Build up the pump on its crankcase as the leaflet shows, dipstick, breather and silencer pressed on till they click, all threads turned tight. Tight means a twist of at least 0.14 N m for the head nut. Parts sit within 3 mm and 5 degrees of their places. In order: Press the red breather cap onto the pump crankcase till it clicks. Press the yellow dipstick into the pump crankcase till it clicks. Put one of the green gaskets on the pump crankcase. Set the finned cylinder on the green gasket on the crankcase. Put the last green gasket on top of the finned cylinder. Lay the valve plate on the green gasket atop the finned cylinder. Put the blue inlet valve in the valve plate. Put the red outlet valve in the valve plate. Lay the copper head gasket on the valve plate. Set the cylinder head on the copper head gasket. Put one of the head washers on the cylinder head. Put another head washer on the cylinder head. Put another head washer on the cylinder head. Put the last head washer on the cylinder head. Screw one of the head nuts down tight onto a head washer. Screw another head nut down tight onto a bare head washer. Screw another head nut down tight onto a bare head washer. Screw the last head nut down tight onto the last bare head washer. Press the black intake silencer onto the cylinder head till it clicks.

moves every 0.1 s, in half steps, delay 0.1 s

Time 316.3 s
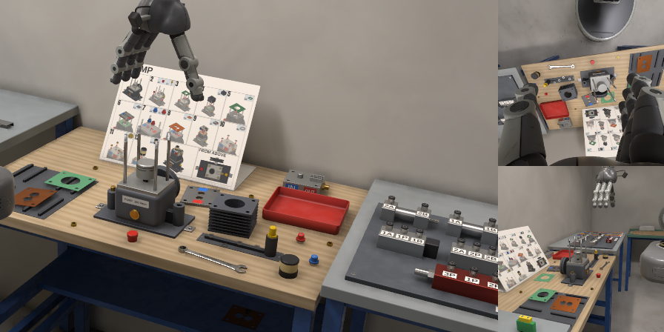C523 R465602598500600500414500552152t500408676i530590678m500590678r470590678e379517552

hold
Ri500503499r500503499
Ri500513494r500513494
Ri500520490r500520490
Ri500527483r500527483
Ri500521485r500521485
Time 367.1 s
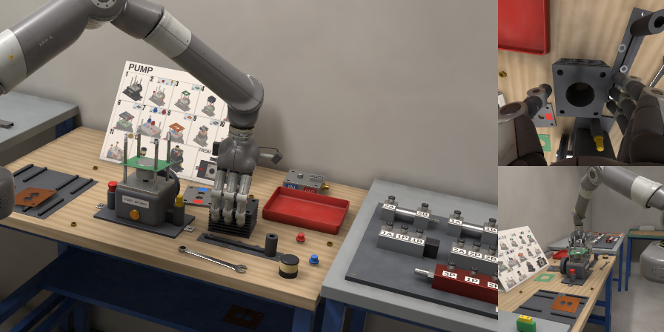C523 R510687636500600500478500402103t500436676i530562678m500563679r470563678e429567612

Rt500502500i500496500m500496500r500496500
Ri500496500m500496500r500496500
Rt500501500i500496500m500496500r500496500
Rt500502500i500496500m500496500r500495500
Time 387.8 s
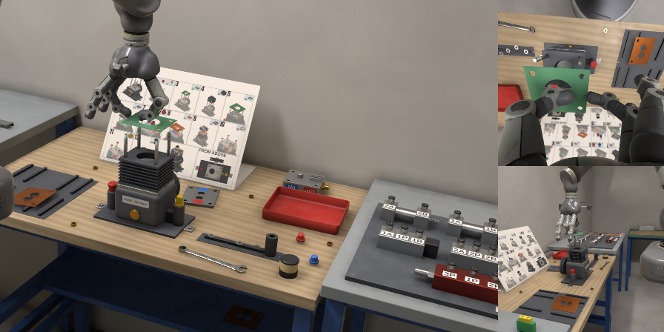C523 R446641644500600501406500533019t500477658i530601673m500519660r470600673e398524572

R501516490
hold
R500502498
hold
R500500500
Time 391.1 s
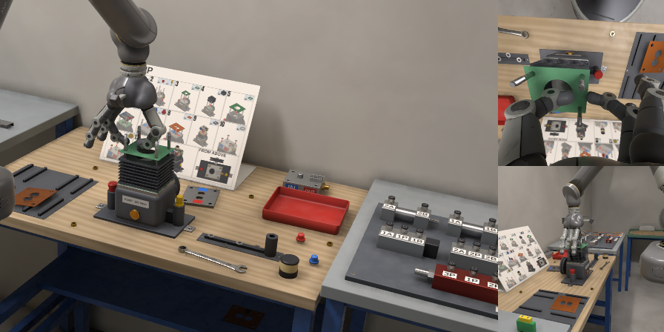C523 R446659642502600499406502534019t500477658i530601673m500519660r470600673e404527578

R500514500
R500506500
hold
hold
Rt500502499m500498499
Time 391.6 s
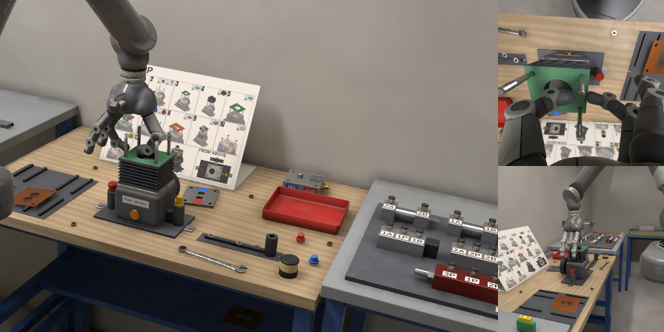C523 R446661642502600499406502534019t500476658i530601673m500519659r470600673e405528578

Rt500500499m500499500
Rt500498500m500502500
Rt500497500m500503500
Rt500496500m500504500
Rt500498500i500509495m500504500r500509495
Ri500516490r500515491
Ri500518488r500518488
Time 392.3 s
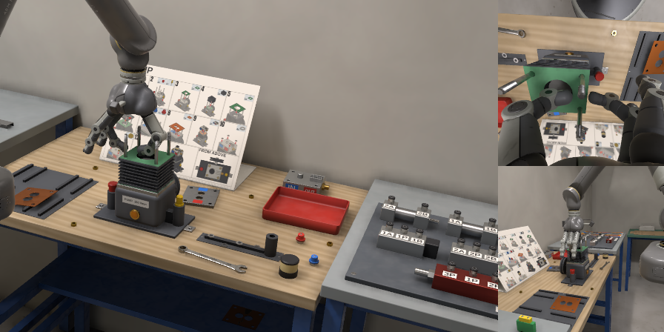C523 R446661642502600499406502534027t500473658i530609668m500523660r470608669e405528579

Rr500514490
Ri500508494r500509493
Ri500505496r500505496
Ri500503497
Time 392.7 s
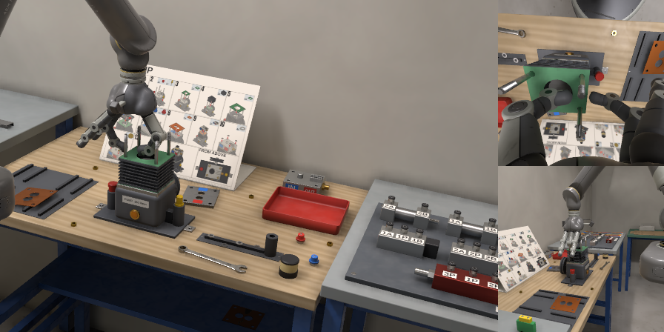C523 R446661642502600499406502534027t500473658i530623658m500524660r470624658e405528578

Rr500502498
R500492500t500492500i500501499m500509500
R500478500t500487506m500517511
R500452500500502500500t500482515m500522518r500502498
R500424500t500472517m500526515r500503497
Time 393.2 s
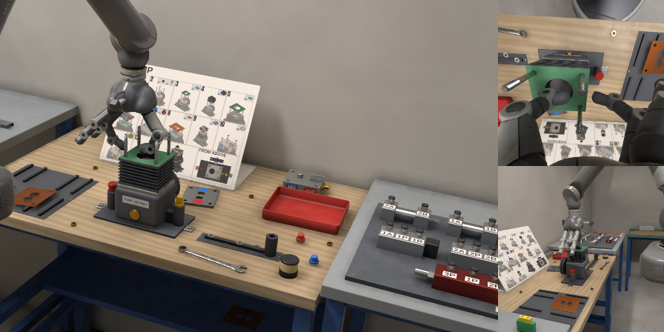C523 R446657642502600499406502534048t500465661i530625657m500537667r470622659e402526576

R502412502500510500500t500470511m500526507
R507416505500524500500t500477505m500518502
R517434510500544502500t500487501m500510500
R524460516500564502500
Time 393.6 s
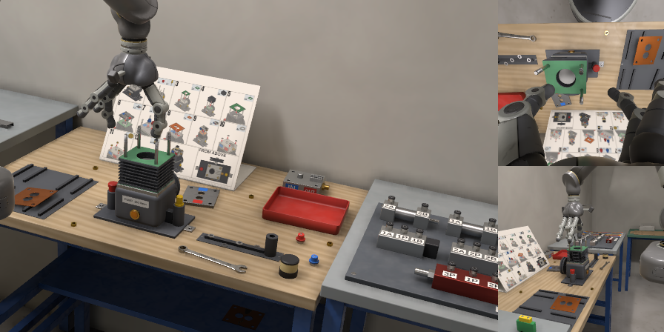C523 R447639643502600499412502547109t500433677i530625657m500565678r470622659e396523572

R526480520498578500500
R528490521498584500500
R528496521500586500500
R530498519502588500500
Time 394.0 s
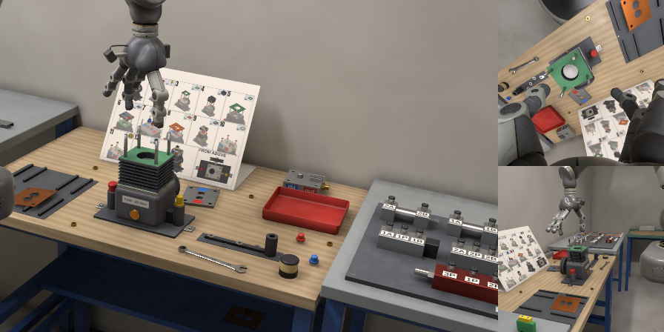C523 R453634647501600498453502588113t500430676i530625657m500567678r470622659e399525577

R530500519502588500500
R528500521502588500500
R528500521500586500500
R528498520500586500500
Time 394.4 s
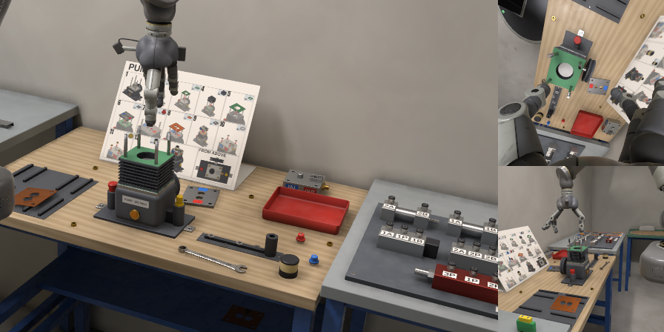C523 R459634652499600499519502598113t500431676i530625657m500567678r470622659e402529583

R530498519502586500500
R528500521502588498500
R528502521500588498500
R528504521500586500500
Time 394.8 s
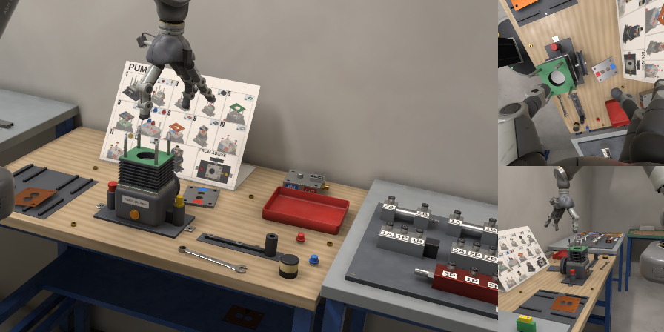C523 R466634657499600499576501565113t500431676i530624657m500567678r470622659e404532589

R530506521502586500500
R530508519502588498500
R528510520500588498500
R528512521500588500500
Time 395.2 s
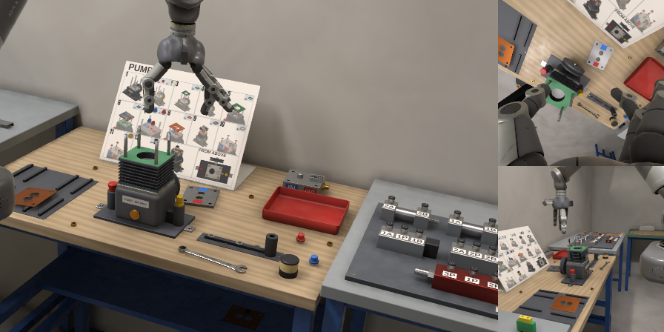C523 R472636661499600500600501503113t500431676i530624657m500567678r470622659e406537596

R528514521500588500500
R528512521500586498500
R528512520500586498500
R528512521502586498500
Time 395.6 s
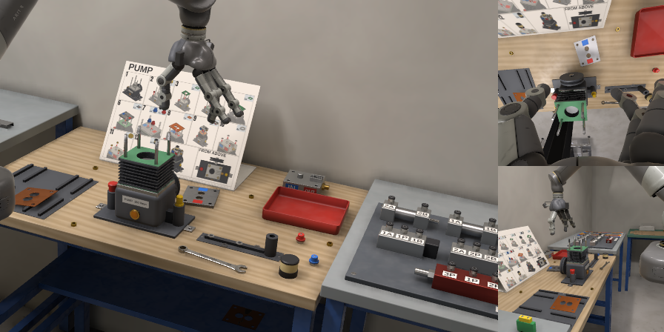C523 R478638666499600500580501440113t500431676i530624657m500567678r470622659e407543604

R530512521502586498500
R528512521500588500500
R526518520500582500500
R524526518500572498500
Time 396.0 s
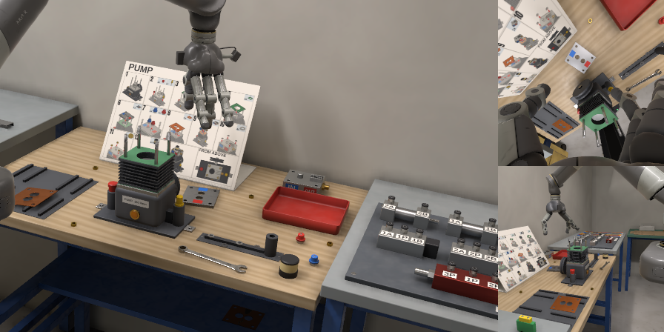C523 R484641671500600500525500403113t500431676i530624657m500567678r470622659e409551612

R519540512500554498500
R511558507500534500500
R506572503500516500500
R502582500
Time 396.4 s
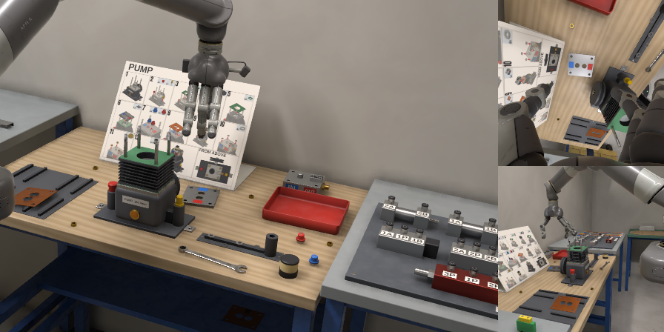C523 R488652673500600499489499401113t500431676i530624657m500567678r470622659e411558618

R500586500502500498500
R500586500
R500582500
R498576500
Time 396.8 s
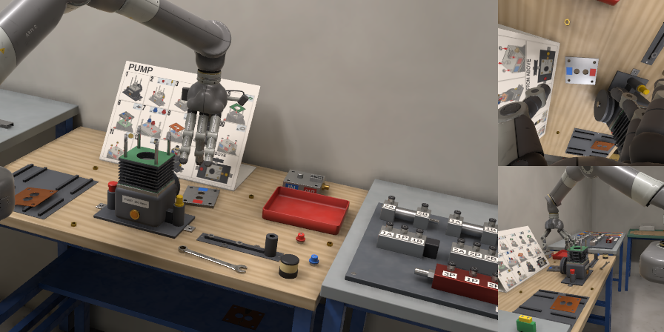C523 R488671673500600500488500401113t500431676i530624657m500567678r470622659e413565622

R498560500
R500540498
R500520498
R500508500
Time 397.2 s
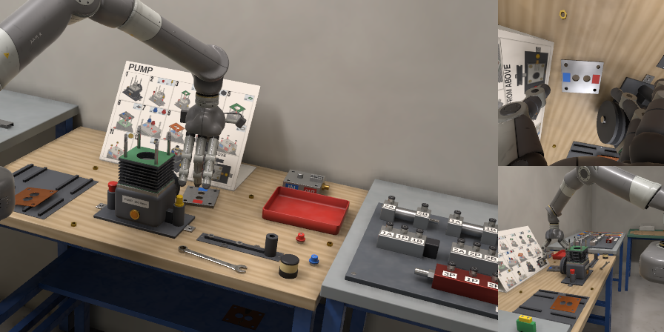C523 R488682673500600500489500401113t500431676i530624657m500567678r470622659e414569623

hold
hold
hold
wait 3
R502504500
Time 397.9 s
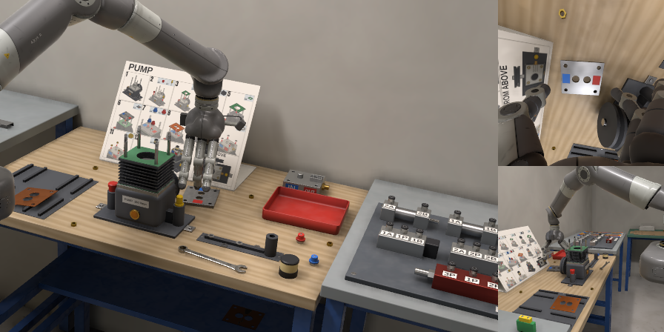C523 R488683673501600500489500401113t500431676i530624657m500567678r470622659e414569623

R502512500
R502530500
R502546500500500502500
R502554500
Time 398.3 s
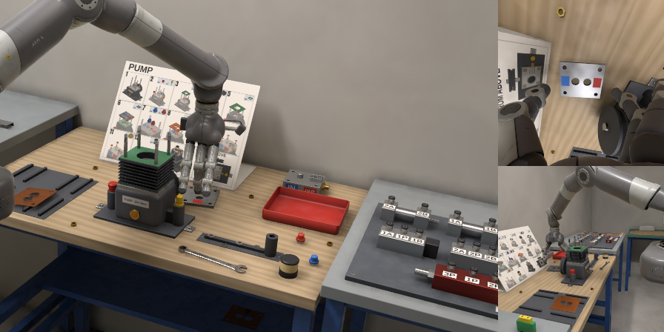C523 R488689673500600500489500401113t500431676i530624657m500567678r470622659e416573625

R500548500
R498532500
R500516500
hold
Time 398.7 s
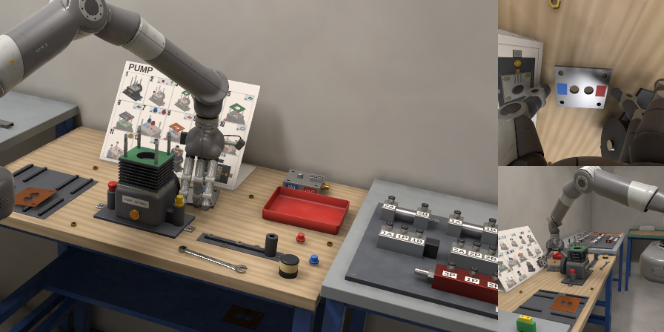C523 R488697673500600500489500401113t500431676i530624657m500567678r470622659e418577626

hold
hold
Rt500511500m500491500r500503497
Rt500515500m500488500
Rt500512500m500488500
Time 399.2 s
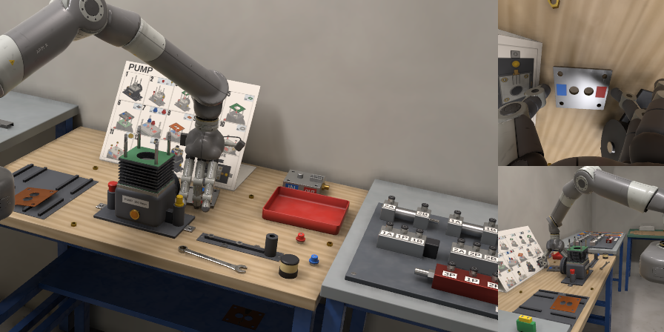C523 R488697673500600500489500401103t500436676i530624657m500562678r470622660e418577626

Rm500500501r500503497
Rt500497500i500499501m500492500r500503498
Ri500496503m500491500r500501499
Rt500499500i500495505m500489500r500499500
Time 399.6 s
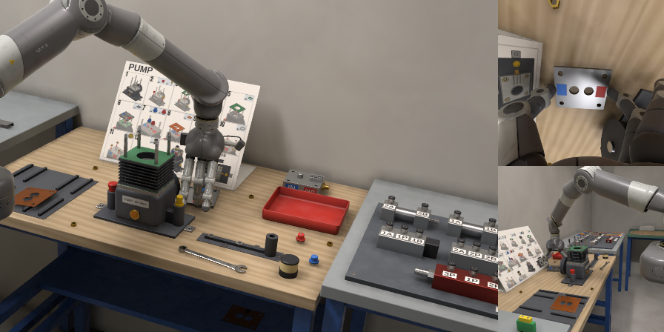C523 R488696673500600500489500401095t500440676i530624657m500558678r470622659e418577626

Rt500503500i500495504m500490500r500497503
Rt500506500i500496503r500496504
Ri500497502r500496503
Rr500499500
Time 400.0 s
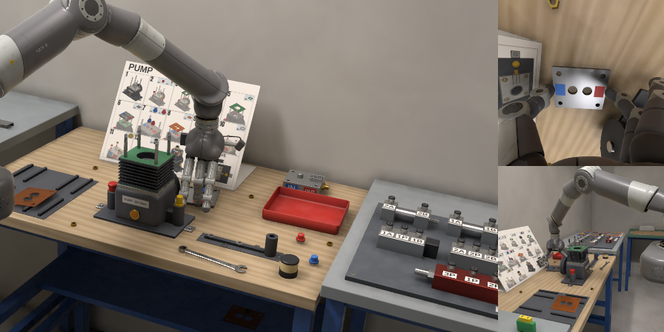C523 R488696673500600500489500401092t500440676i530618663m500555678r470620661e418577626

Ri500499501r500502498
Rm500490500
R498502500t500505500i500499501m500488500r500505496
Rt500506500i500498502m500487499
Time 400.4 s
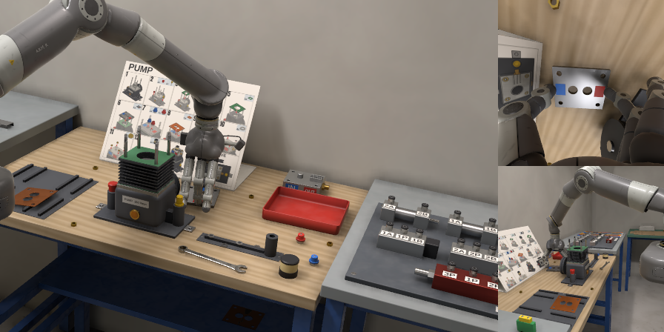C523 R488696673500600500489500401086t500442676i530616664m500552678r470615665e418577626

Rt500507500i500497502m500487499r500503497
R500504502t500509500m500486499r500502498
R500504502500498500500t500509499m500484498
Rt500510499i500498501m500482497r500503498
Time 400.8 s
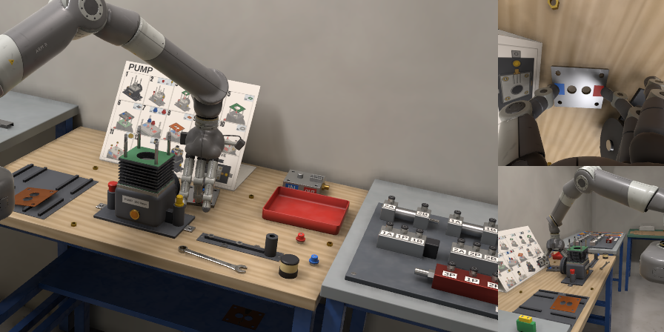C523 R488696673500600500489500401074t500449676i530613666m500546678r470613666e418577626

R498504502500500500500t500510499i500497502m500481495
Rt500512499i500497502m500481494r500503498
Rt500513499i500497502m500480494r500501499
R500504500i500497502m500478494
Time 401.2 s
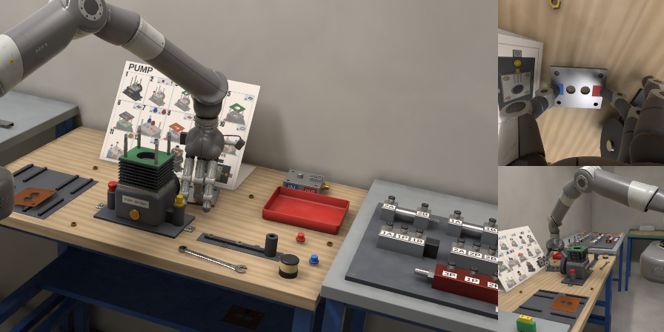C523 R488696673500600500489500401074t500449676i530610668m500546677r470616665e417577626

Rt500514498i500497502m500477494r500499500
Rt500515498i500497502m500476494r500497502
Rt500516498i500497502m500475494r500495504
Rt500517498m500474494r500493505
Rt500518498i500497501m500473493r500496502
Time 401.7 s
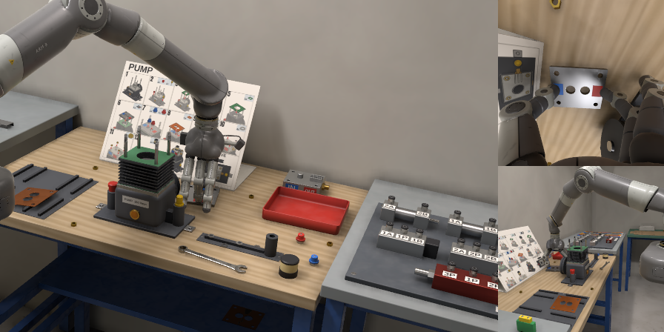C523 R488696673500600501489501401074t500448676i530606670m500546676r470612667e418577626

R500502498t500519498i500497501m500472493r500500499
R500500498t500520497i500497501m500470492r500498501
R500498500t500521497i500498501m500469492r500494504
R500494500
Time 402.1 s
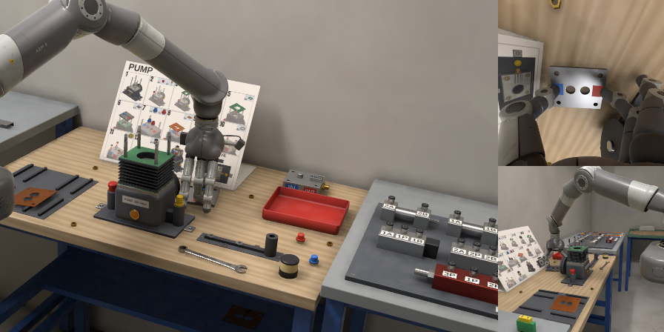C523 R488696673500600501489501401074t500448676i530603672m500546676r470608669e418577626

R500490500t500522497i500498502m500467491r500495503
R500488500t500523496i500497502m500466490
R500488500
R500490500t500525496i500497502m500464489r500498501
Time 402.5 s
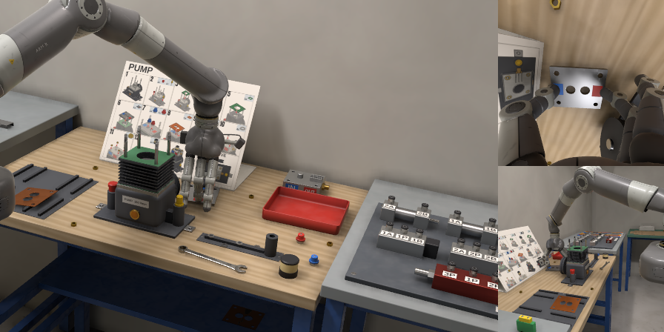C523 R488695673500600500489500401074t500448676i530600674m500546676r470602673e417576626

R500492500t500526496i500497501m500463489r500497501
R500490500t500526495i500497501m500462488r500497501
Ri500497501r500496502
Rr500496502
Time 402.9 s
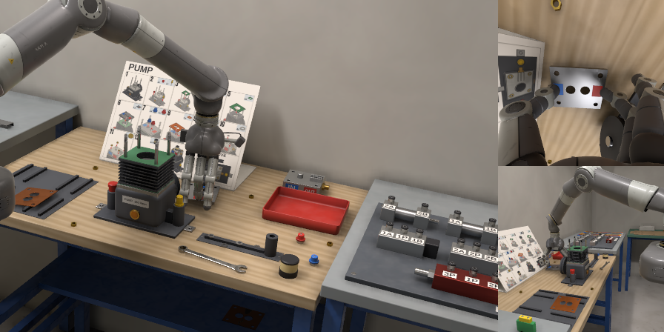C523 R488694673500600500489500401074t500448676i530596675m500546676r470599674e417576626

hold
hold
hold
hold
hold
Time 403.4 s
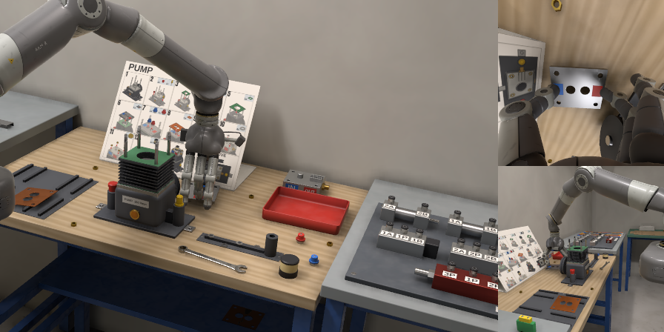C523 R488694673500600500489500401075t500448676i530596676m500546676r470595676e417576626

R500494500
R500490500
R500480500
R500468498
